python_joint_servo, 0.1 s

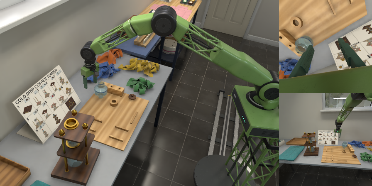R joints 5 63 65 0 52 29, 1083 -97 220, 0 0 -100, 57 82 0, 70. Torso joints 816. Base. Camera 799 1137 1189, -2 -78 -63, -99 -6 10
arm.servo_j([0.096, 1.099, 1.133, 0.006, 0.909, 0.503])
arm.gripper.move(0.070)
torso.move(0.816)
base.move(0.000, 0.000, 0.000)

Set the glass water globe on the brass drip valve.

arm.servo_j([0.154, 1.107, 1.177, 0.006, 0.857, 0.475])
arm.gripper.move(0.071)
